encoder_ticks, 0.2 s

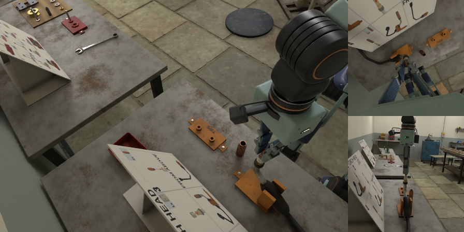R joints -1 30 -31 84 16 71 171, 531 -177 213, -1 1 -100, -39 -92 -1, 10. Torso joints 352. Camera 812 -141 699, -38 -43 -82, -66 75 -8
2032,2394,1699,3004,2235,2854,3997,10,352

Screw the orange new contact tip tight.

2033,2394,1701,3006,2234,2851,3992,21,352
